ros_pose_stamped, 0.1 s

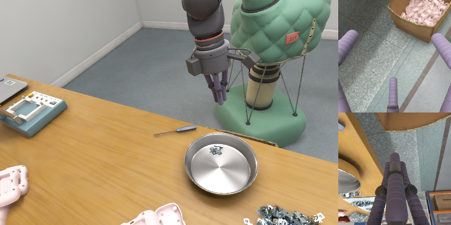R 491 -553 809, 20 10 -98, -90 41 -14, 8. L 600 49 855, 6 -79 -62, -98 -17 12, 102. Camera 868 -761 1171, -72 12 -68, 29 95 -14
right_pose: {position: {x: 0.4913, y: -0.5533, z: 0.8092}, orientation: {x: -0.541, y: 0.833, z: -0.012, w: 0.111}}
right_gripper: {position: 0.0079}
left_pose: {position: {x: 0.5995, y: 0.0492, z: 0.8554}, orientation: {x: 0.706, y: -0.556, z: 0.297, w: 0.322}}
left_gripper: {position: 0.1020}

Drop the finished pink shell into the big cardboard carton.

right_pose: {position: {x: 0.5355, y: -0.5784, z: 0.8431}, orientation: {x: -0.599, y: 0.799, z: -0.013, w: 0.060}}
right_gripper: {position: 0.0090}
left_pose: {position: {x: 0.5996, y: 0.0491, z: 0.8553}, orientation: {x: 0.706, y: -0.557, z: 0.297, w: 0.322}}
